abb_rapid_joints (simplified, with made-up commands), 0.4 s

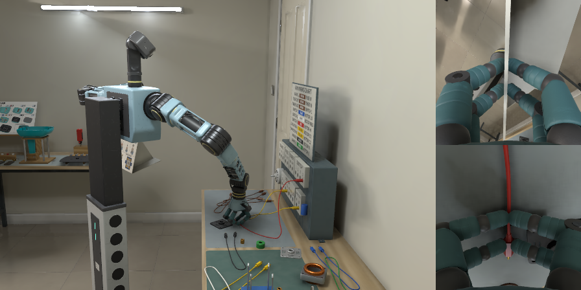R joints 36 67 -83 91 -111 46 34, 355 -368 -3, 1 7 -100, -99 10 0, 0, tips 19 -6 110, 19 7 110, -19 10 108, -19 -10 108. L joints 93 111 -85 113 -87 113 2, 247 519 360, -25 0 -97, 97 0 -25, 0, tips 19 4 129, 19 -8 129, -19 -9 130, -19 3 129. Torso joints 843. Base. Camera -703 -1627 713, 59 78 -21, 80 -60 1
T_ROB_R: MoveAbsJ [35.9,67.3,-82.5,90.5,-110.6,45.7,34.3], v10, fine, tool0;
T_ROB_R: g_MoveTo 0.0;
T_ROB_R: Set_thumb [18.6,-6.2,109.8];
T_ROB_R: Set_index [18.6,7.3,109.6];
T_ROB_R: Set_middle [-18.6,10.2,108.2];
T_ROB_R: Set_ring [-18.6,-9.8,108.3];
T_ROB_L: MoveAbsJ [93.1,110.8,-84.6,113.0,-87.0,112.6,2.3], v10, fine, tool0;
T_ROB_L: g_MoveTo 0.0;
T_ROB_L: Set_thumb [18.5,4.0,128.8];
T_ROB_L: Set_index [18.6,-8.5,129.0];
T_ROB_L: Set_middle [-18.6,-9.4,129.6];
T_ROB_L: Set_ring [-18.6,2.8,129.5];
Set_torso [842.9];
Set_base [0.0,0.0,0.0];

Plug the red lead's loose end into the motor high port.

T_ROB_R: MoveAbsJ [39.2,78.2,-78.6,105.6,-108.6,53.1,45.2], v200, fine, tool0;
T_ROB_R: Set_thumb [18.6,-2.4,107.3];
T_ROB_R: Set_index [18.6,2.3,106.5];
T_ROB_R: Set_middle [-18.6,6.3,106.0];
T_ROB_R: Set_ring [-18.6,-6.7,106.4];
T_ROB_L: MoveAbsJ [93.2,110.8,-84.4,113.2,-87.1,112.8,2.4], v10, fine, tool0;
T_ROB_L: Set_thumb [18.6,-13.9,118.0];
T_ROB_L: Set_index [18.6,24.6,103.0];
T_ROB_L: Set_middle [-17.6,28.7,97.6];
T_ROB_L: Set_ring [-18.6,-30.2,103.5];
